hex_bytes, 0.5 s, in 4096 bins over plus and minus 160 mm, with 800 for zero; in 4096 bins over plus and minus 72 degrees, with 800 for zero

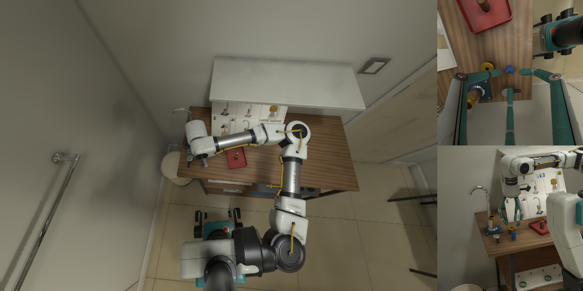R -84 842 303, 0 100 0, -64 0 -77, 50, tips 0 -31 199, 27 15 199, -27 16 200. Camera 946, 0 91 41, 100 0 0

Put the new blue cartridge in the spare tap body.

8047ED921800800800CC68008767E776C7A77D48A57AA7D4
